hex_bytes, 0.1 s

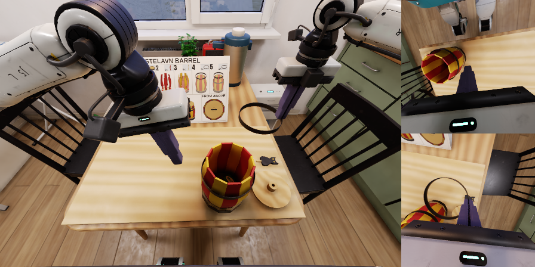R 255 317 360, 0 100 1, 100 0 3, 3. L -56 306 192, 20 98 0, -98 20 -3, 0. Base. Head 0 49. Camera 538, 0 75 66, 100 0 0

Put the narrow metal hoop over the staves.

75677B79B800800800FFF800800800800800800FFF800800800800800
